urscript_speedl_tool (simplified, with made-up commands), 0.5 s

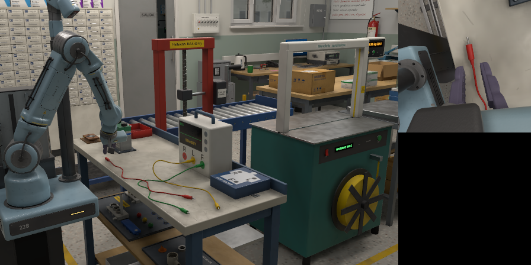R -396 533 1675, -24 90 38, 85 0 53, 23. Base. Camera 587, 0 26 97, 100 0 0

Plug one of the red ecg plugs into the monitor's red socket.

speedl(in_tool([0.003, 0.004, 0.067, 0.00, 0.00, 0.00]), a=5)
rq_move(175)
set_base([0.000, 0.000, 0.000])
